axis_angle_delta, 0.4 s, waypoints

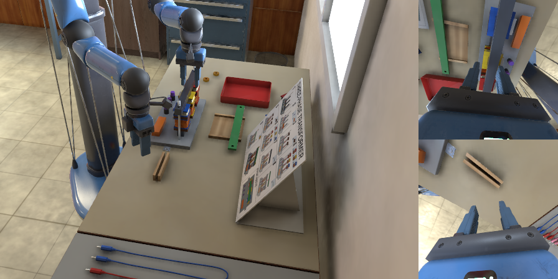R 513 -286 904, 0 0 -100, 97 -25 0, 48. L 425 38 960, 1 -2 -100, -88 -48 0, 39. Base. Camera 1261 -916 1672, -49 63 -61, 77 63 4

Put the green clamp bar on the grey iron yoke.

right position: 0.0 0.0 0.0
left position: 3.5 3.8 -2.0; rotation: 0.06 0.07 -1.00 7.6; gripper: 4.6
base: 0.0 0.0 0.0
